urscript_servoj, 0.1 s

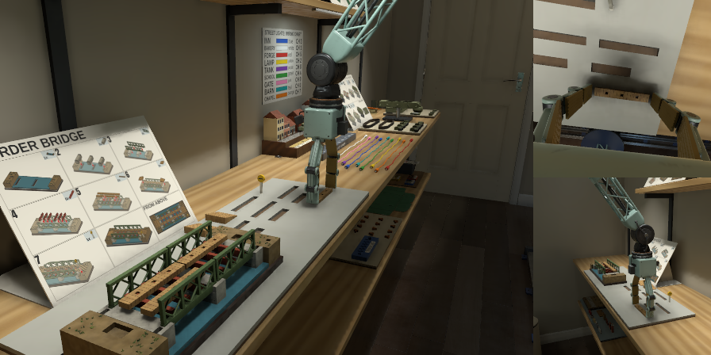R joints 8 50 94 0 36 -7, 865 -115 34, 1 0 -100, -1 -100 0, 141. Torso joints 163. Camera 490 1019 430, 42 -86 -29, -90 -44 0
servoj([0.1362, 0.8727, 1.6359, -0.0013, 0.6276, -0.1233])
rq_move(50)
set_torso([0.163])

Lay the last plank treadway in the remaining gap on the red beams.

rq_move(73)
